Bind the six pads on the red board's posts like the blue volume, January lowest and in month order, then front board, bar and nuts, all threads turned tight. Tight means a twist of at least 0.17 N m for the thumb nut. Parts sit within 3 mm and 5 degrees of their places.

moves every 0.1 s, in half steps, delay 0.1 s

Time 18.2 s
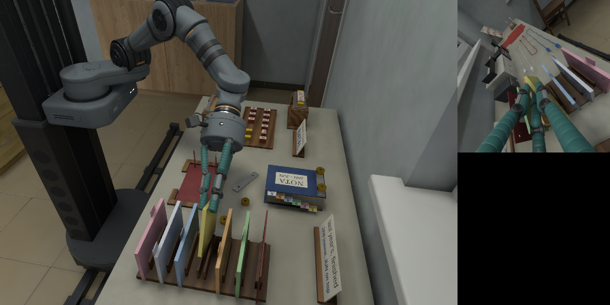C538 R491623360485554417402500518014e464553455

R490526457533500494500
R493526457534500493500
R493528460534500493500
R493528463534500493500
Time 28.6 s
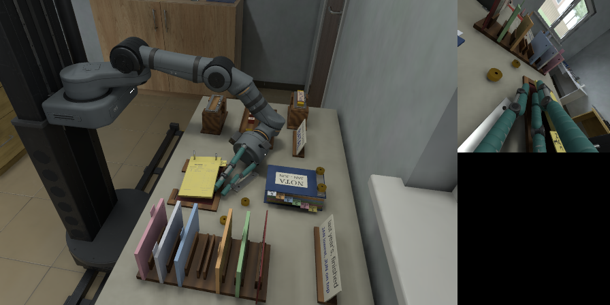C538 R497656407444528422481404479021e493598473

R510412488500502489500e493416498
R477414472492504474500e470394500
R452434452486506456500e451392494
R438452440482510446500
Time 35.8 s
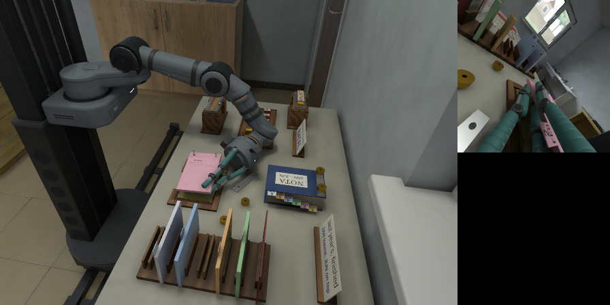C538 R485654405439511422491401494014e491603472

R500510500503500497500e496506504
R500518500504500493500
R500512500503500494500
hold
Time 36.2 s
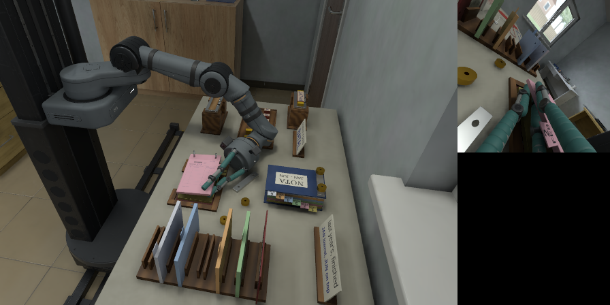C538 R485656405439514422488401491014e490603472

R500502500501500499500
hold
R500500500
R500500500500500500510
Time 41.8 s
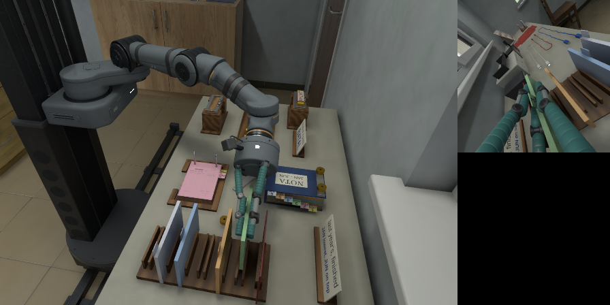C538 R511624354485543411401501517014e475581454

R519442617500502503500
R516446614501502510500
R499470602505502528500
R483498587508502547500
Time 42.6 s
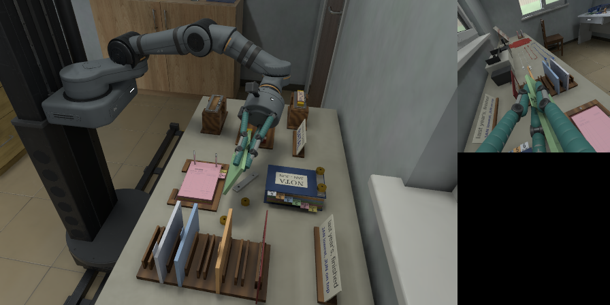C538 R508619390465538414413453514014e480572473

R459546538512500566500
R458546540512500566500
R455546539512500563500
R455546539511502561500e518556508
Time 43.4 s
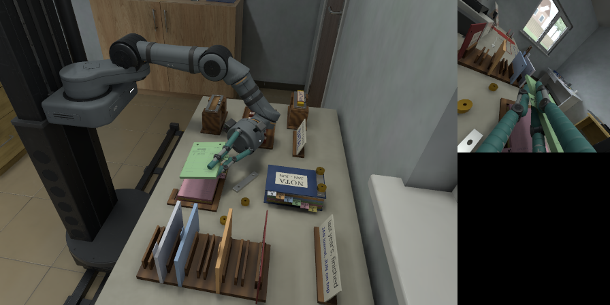C538 R488641407443503418493400501014e490595477

R485530511504502516500
R496510504
hold
hold
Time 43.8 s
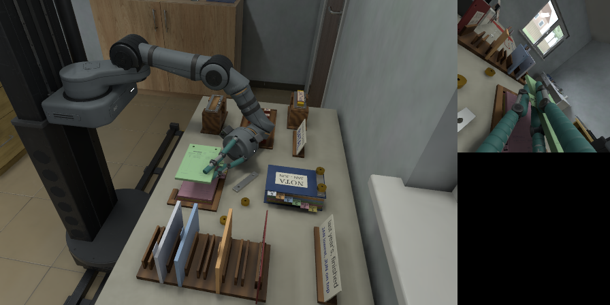C538 R486645409442500418500400500014e490600477

R501504499
R499510499501500499500
R499514499504502496500
R500520500506500492500
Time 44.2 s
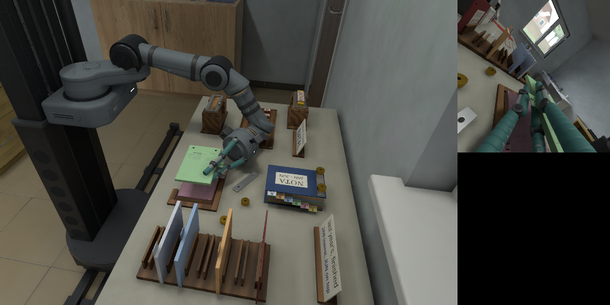C538 R485647409442502419498400498014e490600477

R501536501509500486500
R501548501512500483500
R500534500510500488500
hold
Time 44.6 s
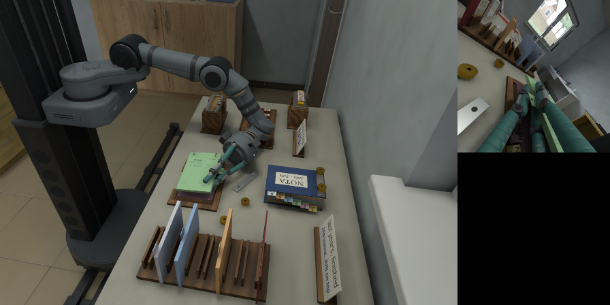C538 R486655409443513419489401492014e490600477

hold
R500500500
R500500500500500500510
R500500500500500500507
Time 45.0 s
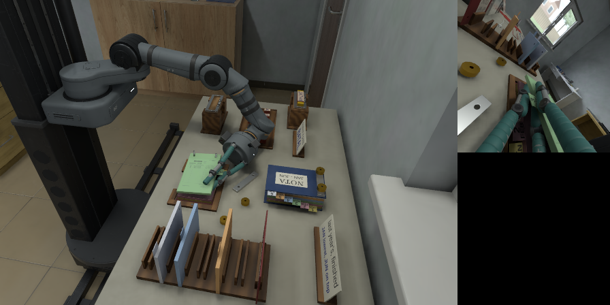C538 R486655409443514419488401491014e490600477

hold
hold
R504500499
R526500495501494499500
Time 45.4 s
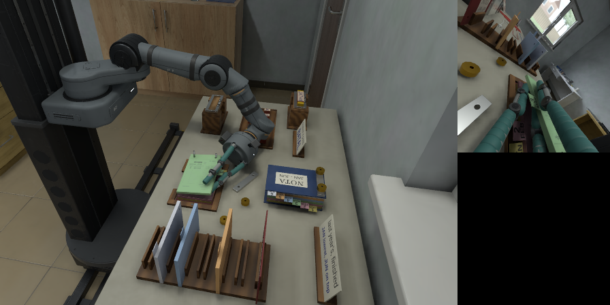C538 R486655409443514419488401491021e490600477

R550502492507486496500e503500509
R564504490514482492500e501488510
R564500490517484489500e501474504
R556470489513488491500e498456504
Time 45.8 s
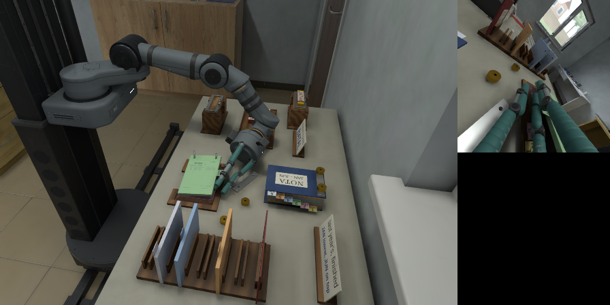C538 R498655407453524415484403481021e490598478

R534436487505494490500
R504420472497502476500
R480424453492508459500
R468442439486512447500
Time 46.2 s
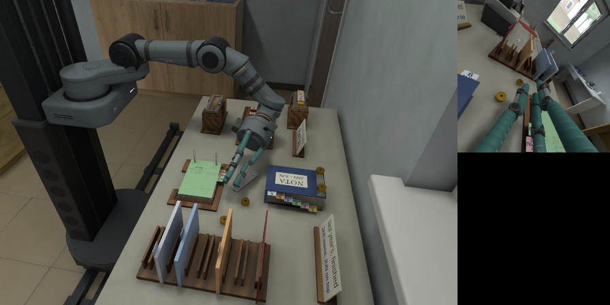C538 R501640400458532415466408482021e486581476

R465458437485512443500e450444478
R464466435485512440500e443454480
R463466434485514440500e446460477
R463466434485514440500
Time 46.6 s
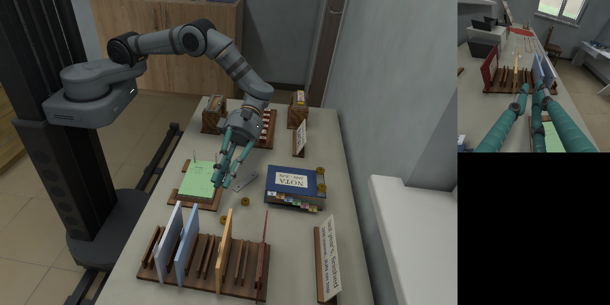C538 R493631386466540415428431496021e474570471

R466466434485512440500
R464468435485512443500
R464466432484512441500
R463472422485512440500
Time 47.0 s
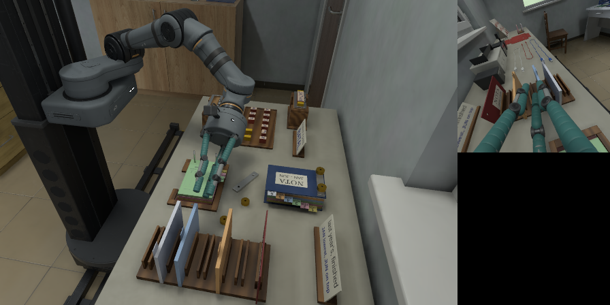C538 R485624371477543413405470510021e462563467

R463480417488512446500
R472496423490508463500
R484512436494504481500
R493512463
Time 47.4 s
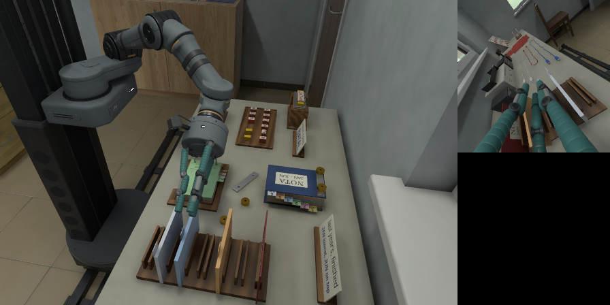C538 R479622354484542411402500518021e455565458

R498506489499500499500e496514496
Re496512504
hold
hold
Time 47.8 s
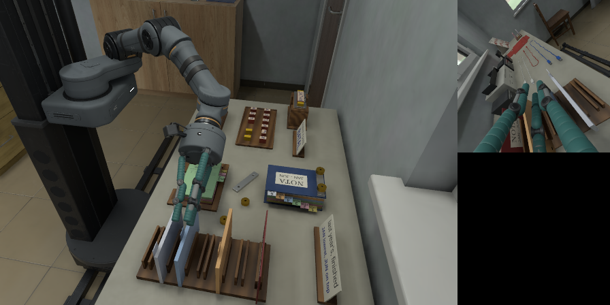C538 R479623353484542411402500518021e455566458

R499524484501500501509
R498544472
R494560462500500500500
R496564460
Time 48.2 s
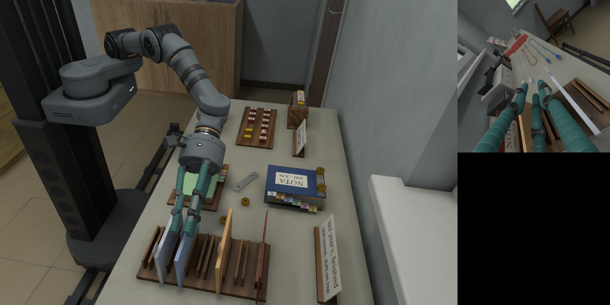C538 R478631347483542411402500518030e456573453

R494558464
R497546473
R496526484
hold
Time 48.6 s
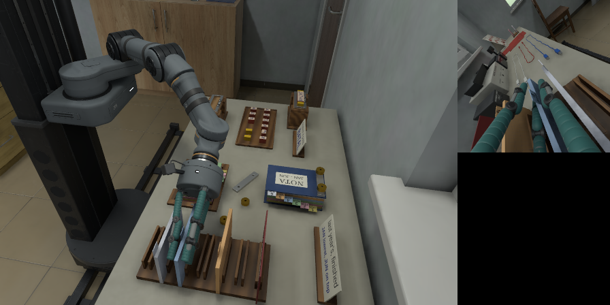C538 R477641341483542411402500518030e457580448

hold
R501500501
R500500500500500500470
R500500500
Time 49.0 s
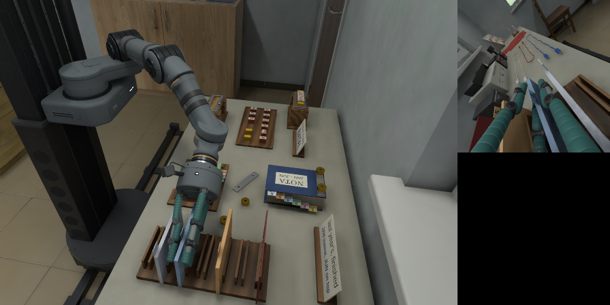C538 R477641341484542411402500518029e457581447

hold
hold
hold
hold
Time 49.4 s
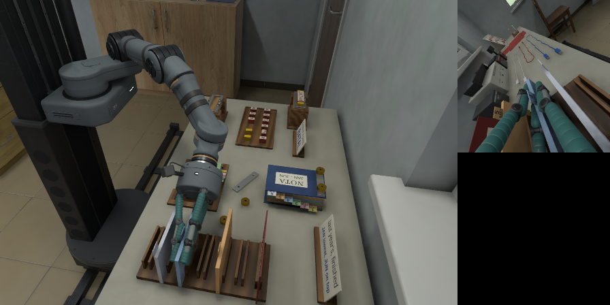C538 R477641341484542411402500518015e457581447

R501496501
R503478506
R504456513
R506438533
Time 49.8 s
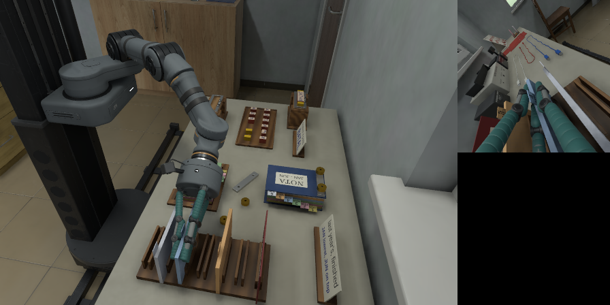C538 R477637342484542411402500518014e457578449

R511426556
R514426583
R516434600501500501500
R517446607501502510500
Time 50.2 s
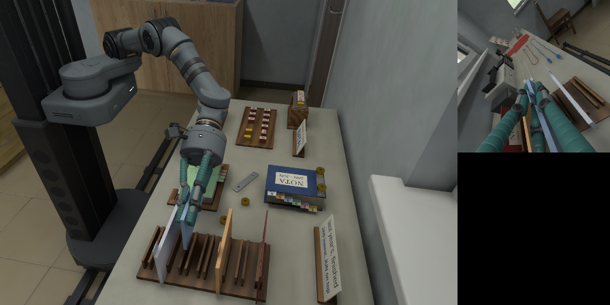C538 R481621359485542411401500516014e454563462

R516458602503502521500
R517484585507502540500e534490545
R513508567509502554500
R511526553511502561500
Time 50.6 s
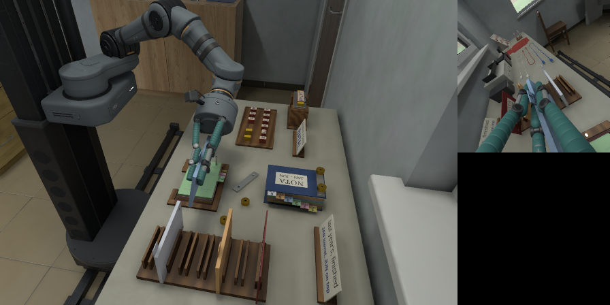C538 R484617378474541412405473516014e461559473

R510532543511502561500
R507534540511502561500
R504536540512500560500
R504538540511500558500
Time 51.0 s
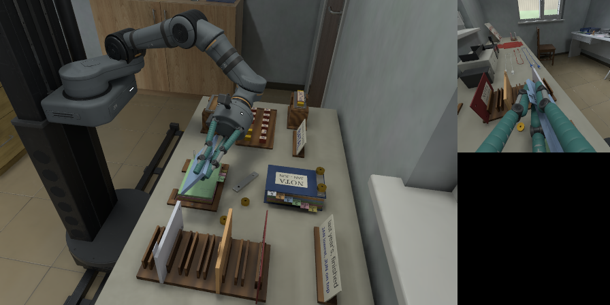C538 R486625388456531416428432512014e474568472

R503538541509500560500
R503538541509500560500
R500540541512500560500e537570507
R497542541512500560500e531576510
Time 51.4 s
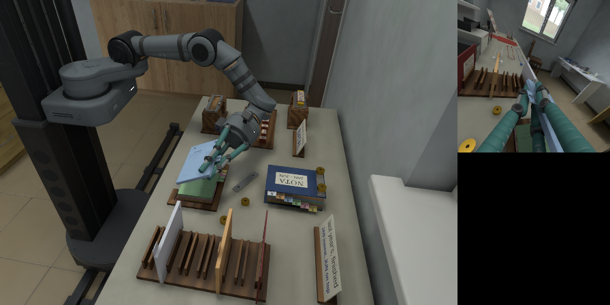C538 R486633397445515418466406506014e485583473

R496544539509500557500
R496550531507500543500
R496552520506500527500
R497530508504500513500
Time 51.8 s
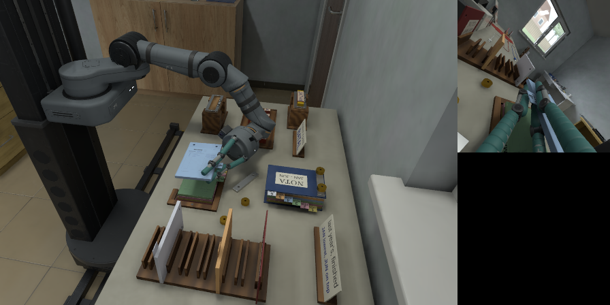C538 R485642404443501418497400501014e489596474

R499510501
hold
hold
R500502500
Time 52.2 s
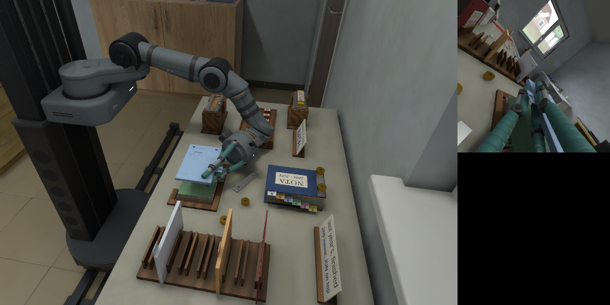C538 R485645404442500418500400500014e490600474

R497506500
R497512500501500499500
R500516500502500496500
R503526500502500487500
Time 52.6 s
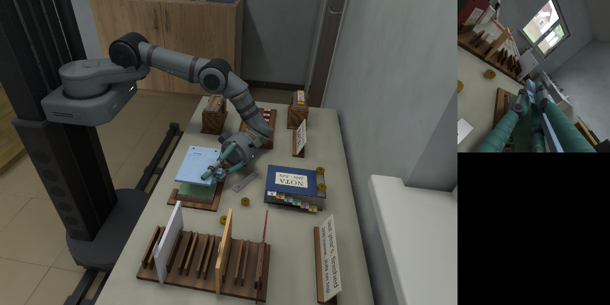C538 R484647404442501418499400499014e489601474

R503534500504500480500
R500524500503500486500
hold
R500500500501500499500
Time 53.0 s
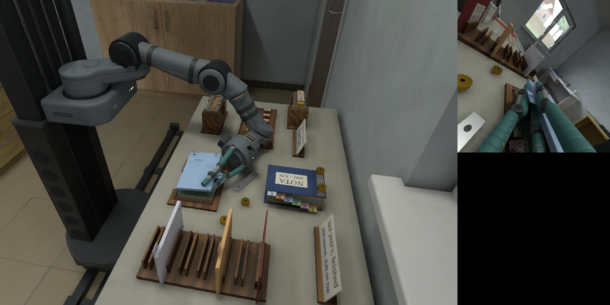C538 R485652404443508418489401498014e489602474

hold
hold
R500500500500500500510
R500500500500500500507
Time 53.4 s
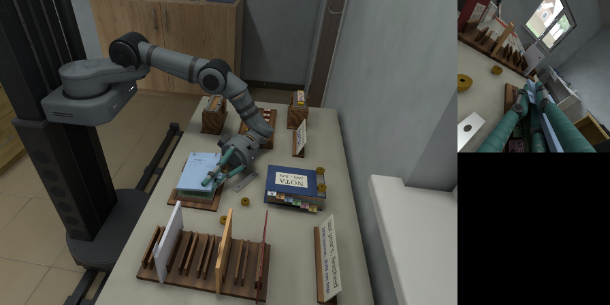C538 R485652404443508418489401498016e489602474

hold
hold
R503500500
R521500502501494499500
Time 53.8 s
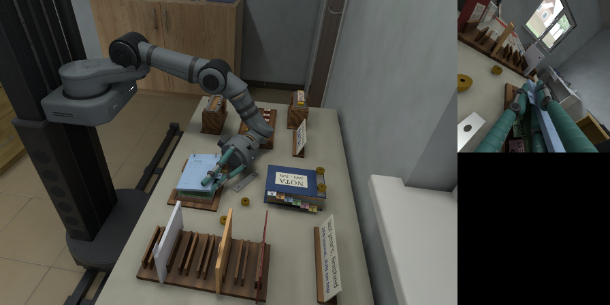C538 R485652404443508418489401498021e489602474

R545500504506488497500e502500517
R561502506512484492500e503490521
R565502505516484491500e499478520
R562486505514488492500
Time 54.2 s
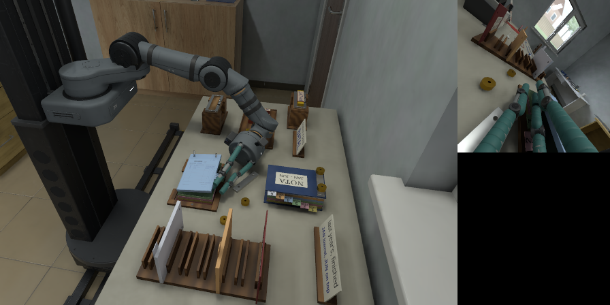C538 R497652405452517414485402489021e489600478

R552466500509494492500
R532442478499500479500
R509426456493504463500
R495434439489508450500
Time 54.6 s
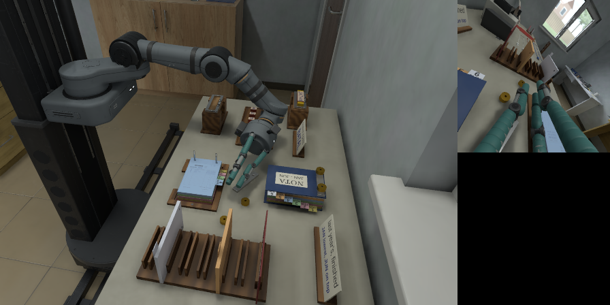C538 R504641401457526414469406487021e489588477

R494454429488510443500e467450471
R494466423488510440500e461466470
R494464426487510439500
R494464426487510439500
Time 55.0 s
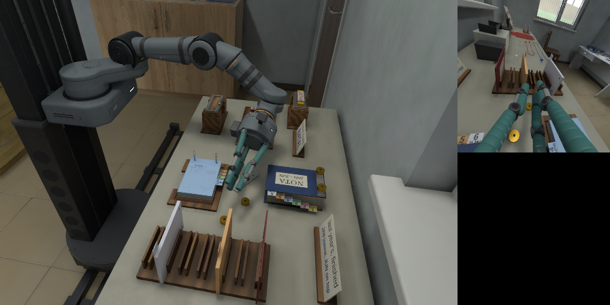C538 R503633387463535414434425498021e483581471

R496464425487510439500
R494466423487510439500e463486472
R494466423487510439500
R493470416487510439500
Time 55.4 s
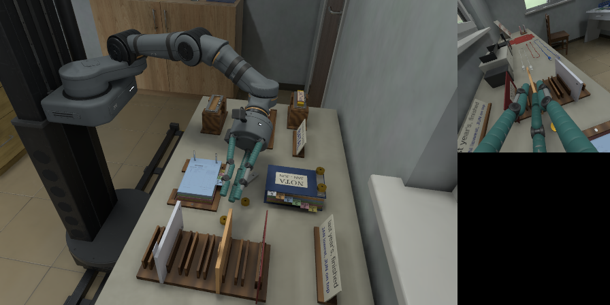C538 R502624368475542413406469512021e473575463

R492482409489508444500
R490498413491504461500
R490512430495502480500
R496512463
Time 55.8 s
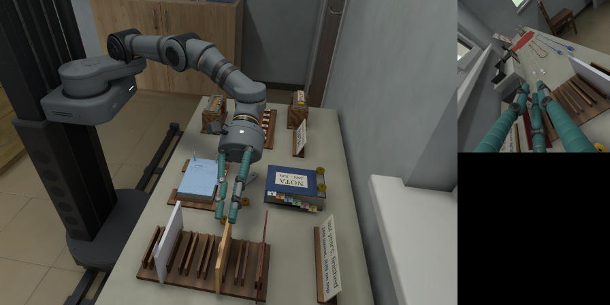C538 R500622350484543411402500518021e469577453

R502506490499500499500
R501500501
hold
R499506499500498500509
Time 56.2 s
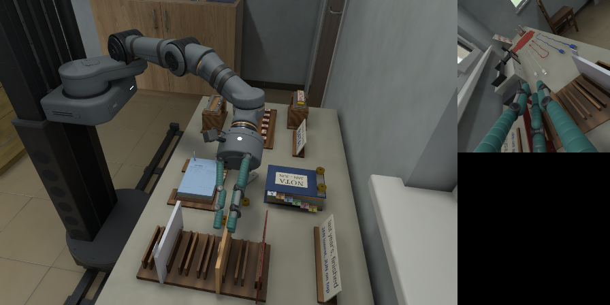C538 R500623348484542411402501518021e469578452

R498522489
R495542477501500501500
R493558466e502550473
R494566462e501558472
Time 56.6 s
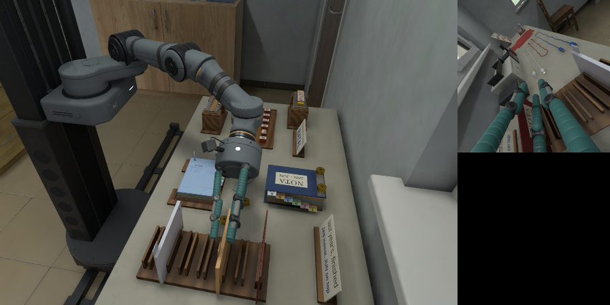C538 R499631344484543411402500518030e469584448

R494558467e504544469
R497542473
R496526484
hold
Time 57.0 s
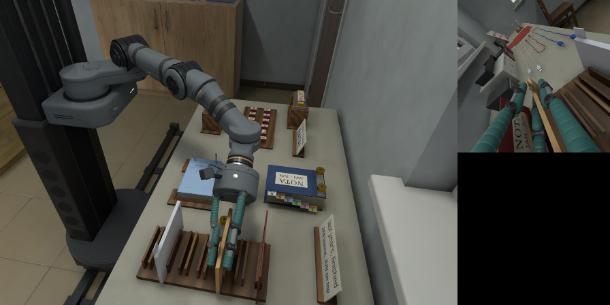C538 R498641338484543411402500518030e470591444

hold
hold
R500500500500500500470
hold
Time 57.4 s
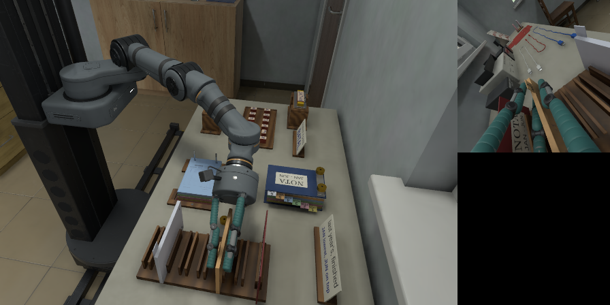C538 R498641338484543411402500518030e470592443

hold
hold
hold
hold
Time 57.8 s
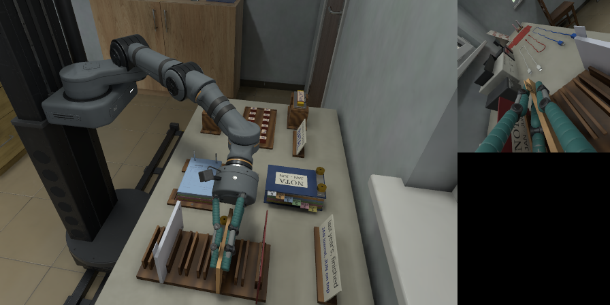C538 R498641338484543411402500518015e470592443

hold
hold
R500496500
R503478503
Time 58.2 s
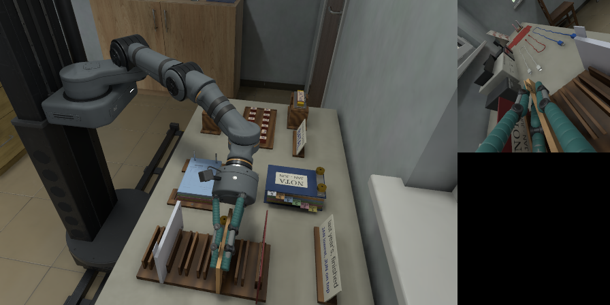C538 R498641338484543411402500518014e470592443

R503456509
R505434523
R506420538500500503500
R505430564504500519500
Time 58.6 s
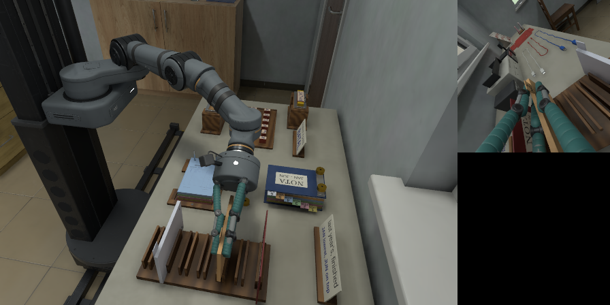C538 R499628343484542411401499517014e469581448

R497454582506502536500e514456550
R496486583508502550500e528484542
R490508577509502557500e533498532
R486520573511502558500e537510525
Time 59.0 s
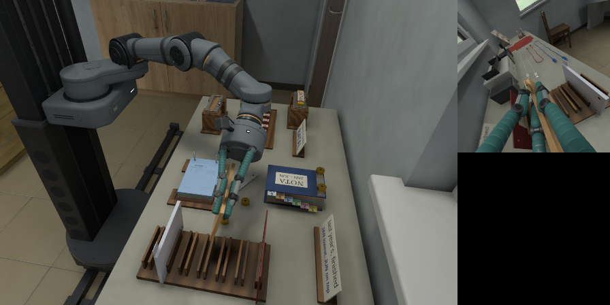C538 R498622358473540413406471516014e472576456

R483526573512502560500
R485524574511500561500
R482528574509502560500
R482528574511502558500
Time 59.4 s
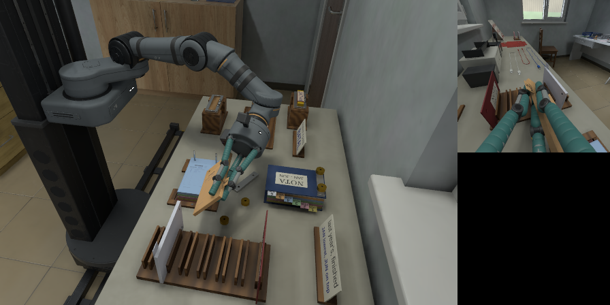C538 R494628376455529416431428512014e481579463

R479528574512502560500
R476530574511500561500
R476530574509500560500e520548533
R475534576511502558500
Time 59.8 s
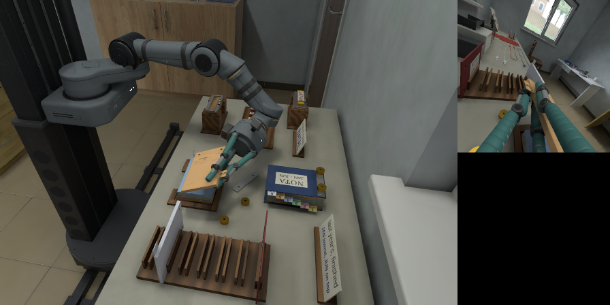C538 R490633391446516417465407505014e486584468

R476538571509502554500
R481546547506500538500
R489548524503500521500
R494530508
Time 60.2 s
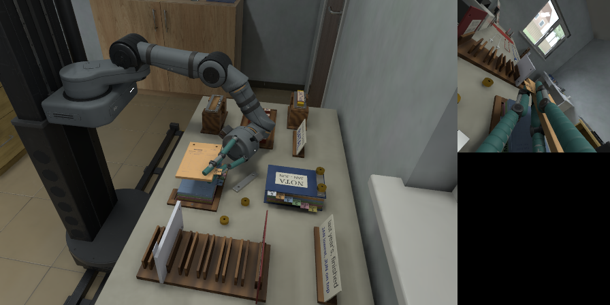C538 R485644404443500418500400500014e490599474

R499510501
hold
hold
R499502501500502500500
